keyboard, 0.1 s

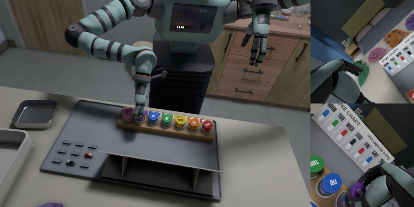R -9 624 585, 0 100 -1, -18 -1 -98, 33, tips 13 16 105, 18 61 105, 3 63 105. L 301 330 569, 0 100 0, 0 0 100, 81, tips 13 10 103, 18 -89 104, 3 -90 105. Base. Camera 721, 5 70 71, 100 -7 0

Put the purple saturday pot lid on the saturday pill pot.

R> f1 w2 x15 thumb -1 -3 0 index -1 2 0 middle 1 1 0
